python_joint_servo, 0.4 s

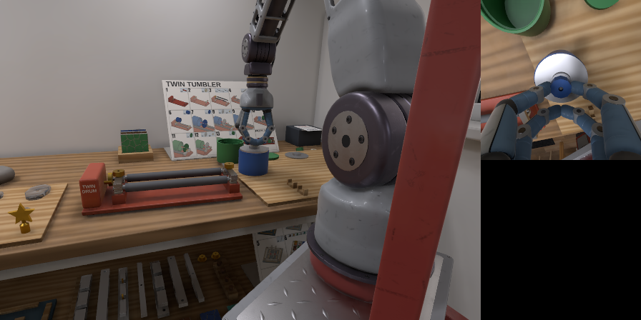R joints 32 20 116 1 48 101, 679 -241 108, -4 5 -100, -70 -71 0, 22, tips 18 -18 146, 18 19 146, -18 5 141, -18 -5 141. Torso joints 382. Base. Camera 205 420 290, 60 -75 -28, -78 -63 3
arm.servo_j([0.566, 0.341, 2.024, 0.022, 0.841, 1.767])
arm.gripper.move(0.022)
arm.move_thumb(0.018, -0.018, 0.146)
arm.move_index(0.018, 0.019, 0.146)
arm.move_middle(-0.018, 0.005, 0.141)
arm.move_ring(-0.018, -0.005, 0.141)
torso.move(0.382)
base.move(0.000, 0.000, 0.000)

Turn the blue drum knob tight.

arm.servo_j([0.566, 0.358, 2.028, 0.069, 0.808, 2.343])
arm.gripper.move(0.007)
arm.move_thumb(0.019, 0.009, 0.133)
arm.move_index(0.018, -0.019, 0.126)
arm.move_middle(-0.018, -0.016, 0.128)
arm.move_ring(-0.018, 0.017, 0.128)
